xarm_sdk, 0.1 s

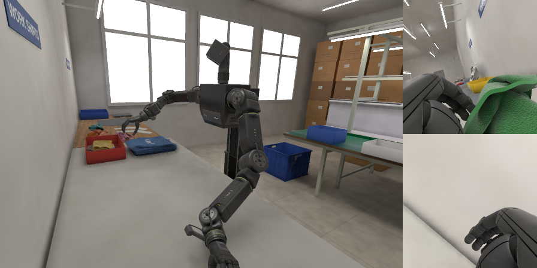R 528 -266 232, 37 0 -93, 93 0 37, 44, tips 12 11 104, 18 68 105, 3 68 105, -11 68 102, -23 70 92. L 497 636 29, 50 57 -65, 9 -78 -61, 30, tips 13 -18 104, 17 -60 105, 3 -61 105, -11 -61 102, -24 -63 92. Base. Camera 719 926 514, -49 -84 -24, -87 49 3
right.set_servo_cartesian([528.0, -265.6, 231.9, 158.2, -0.2, 89.8])
right.set_gripper_position(464)
right.move_thumb(12.2, 11.2, 104.5)
right.move_index(17.6, 67.6, 105.2)
right.move_middle(3.2, 67.9, 105.3)
right.move_ring(-10.7, 68.0, 102.3)
right.move_little(-23.3, 70.0, 92.1)
left.set_servo_cartesian([497.0, 635.7, 29.4, -136.5, -26.7, -16.2])
left.set_gripper_position(317)
left.move_thumb(12.7, -18.0, 104.3)
left.move_index(17.5, -60.1, 105.4)
left.move_middle(3.5, -61.2, 105.3)
left.move_ring(-10.5, -60.8, 102.0)
left.move_little(-23.5, -62.9, 91.9)
base.move(0.0, 0.0, 0.0)

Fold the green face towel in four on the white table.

right.move_thumb(12.4, 10.9, 104.5)
right.move_index(17.5, 68.2, 105.2)
right.move_middle(3.3, 68.0, 105.2)
right.move_ring(-10.7, 68.2, 102.3)
left.set_servo_cartesian([497.2, 634.6, 28.5, -136.5, -26.6, -16.2])
left.set_gripper_position(239)
left.move_thumb(12.7, -21.1, 103.8)
left.move_index(17.5, -57.6, 104.9)
left.move_middle(3.5, -59.2, 104.8)
left.move_ring(-10.5, -55.8, 102.0)
left.move_little(-23.5, -58.0, 91.9)
base.move(0.0, -0.1, 0.0)
